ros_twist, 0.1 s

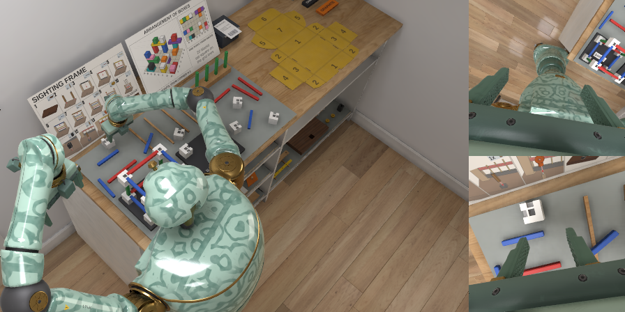R 562 -352 107, 20 -7 -98, -31 -95 0, 57. L 326 123 556, 0 0 -100, 0 -100 0, 110. Base. Camera -213 461 1612, 19 -53 -83, -89 -45 9

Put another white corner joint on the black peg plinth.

right_twist: {linear: {x: 0.083, y: 0.012, z: -0.101}, angular: {x: -0.03, y: -0.08, z: -0.04}}
right_gripper: {position: 0.057}
left_twist: {linear: {x: 0.000, y: 0.000, z: 0.000}, angular: {x: 0.00, y: 0.00, z: 0.00}}
left_gripper: {position: 0.110}
cmd_vel: {linear: {x: 0.000, y: 0.000}, angular: {z: 0.00}}
